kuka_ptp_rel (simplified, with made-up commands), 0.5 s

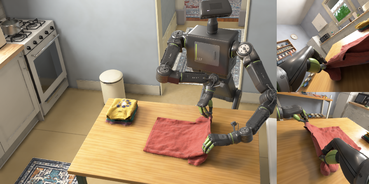R joints 76 -5 -106 112 32 -102 154, 352 130 99, 19 39 -90, 90 -44 0, 0, tips 14 41 125, 21 51 126, 4 51 125, -12 47 122, -28 49 109. L joints 44 43 -49 64 140 -43 -88, 613 209 99, 37 -54 -76, -45 61 -65, 0, tips 12 -39 125, 21 -49 125, 2 -48 126, -12 -47 122, -27 -49 110. Torso joints 441. Base. Camera 1804 674 1352, -67 -48 -56, -53 84 -9

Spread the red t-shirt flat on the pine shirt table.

R: PTP_REL {A1 -16.16, A2 -5.27, A3 3.00, A4 -12.09, A5 -15.11, A6 -0.02, A7 -10.18}
L: PTP_REL {A1 -4.90, A2 -1.88, A3 7.42, A4 -10.52, A5 0.41, A6 -9.35, A7 -9.28}
L: GRIP(0.1)
